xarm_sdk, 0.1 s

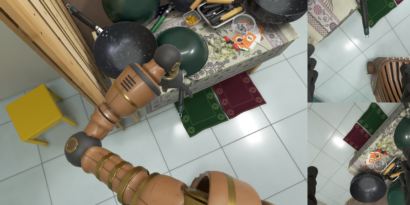R 664 38 1088, 0 0 -100, 0 100 0, 126, tips 0 -75 145, 23 74 147, 0 74 147, -23 74 147. L 423 414 753, 4 -7 -100, 1 -100 7, 126, tips 0 76 145, 23 -74 147, 0 -74 147, -23 -74 147. Camera 133 339 1495, 28 15 -95, 37 -93 -4
right.set_servo_cartesian([664.4, 38.0, 1088.0, -180.0, 0.0, -180.0])
right.set_gripper_position(850)
right.move_thumb(0.0, -75.3, 145.1)
right.move_index(23.0, 73.6, 146.7)
right.move_middle(0.0, 73.6, 146.7)
right.move_ring(-23.0, 73.6, 146.7)
left.set_servo_cartesian([423.4, 414.3, 753.4, 175.7, -2.0, 0.8])
left.set_gripper_position(850)
left.move_thumb(0.0, 75.7, 144.9)
left.move_index(23.0, -74.1, 146.5)
left.move_middle(0.0, -74.1, 146.5)
left.move_ring(-23.0, -74.1, 146.5)

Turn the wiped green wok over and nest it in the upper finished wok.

right.set_servo_cartesian([664.9, 37.9, 1087.8, -180.0, 0.0, -180.0])
left.set_servo_cartesian([422.8, 407.8, 746.2, 175.2, -2.3, 0.9])
